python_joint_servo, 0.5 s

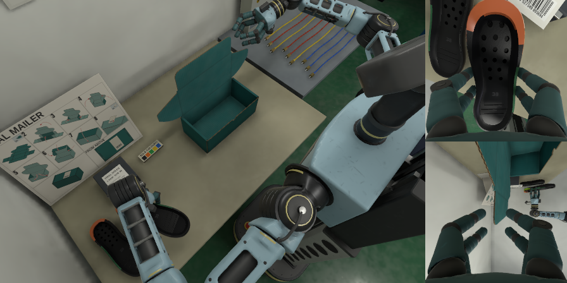R joints 75 61 -68 88 -40 57 25, 566 -161 1115, 25 90 -35, -97 26 -2, 32, tips 19 -24 131, 19 24 131, -19 24 131, -19 -24 131. L joints 111 98 -116 112 -95 86 -46, 365 463 918, 1 0 -100, 49 -87 0, 63, tips 19 39 131, 19 -41 131, -19 -40 131, -19 39 131. Torso joints 691. Base. Camera 87 436 1722, 35 -33 -88, -70 -72 -1
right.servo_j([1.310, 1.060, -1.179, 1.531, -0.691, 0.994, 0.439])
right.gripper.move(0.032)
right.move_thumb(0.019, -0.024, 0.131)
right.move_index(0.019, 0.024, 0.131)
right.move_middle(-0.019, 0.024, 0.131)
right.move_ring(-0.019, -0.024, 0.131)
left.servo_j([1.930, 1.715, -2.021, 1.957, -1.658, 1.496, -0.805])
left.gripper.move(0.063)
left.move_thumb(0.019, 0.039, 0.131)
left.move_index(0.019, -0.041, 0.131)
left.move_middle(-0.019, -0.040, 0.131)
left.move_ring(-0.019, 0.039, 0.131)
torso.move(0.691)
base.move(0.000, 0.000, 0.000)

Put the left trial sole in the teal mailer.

right.servo_j([1.310, 1.061, -1.179, 1.532, -0.691, 0.993, 0.440])
left.servo_j([1.914, 1.455, -1.962, 1.890, -1.551, 1.512, -0.060])
left.gripper.move(0.048)
left.move_thumb(0.019, 0.027, 0.130)
left.move_index(0.019, -0.018, 0.128)
left.move_middle(-0.019, -0.018, 0.128)
left.move_ring(-0.019, 0.017, 0.128)
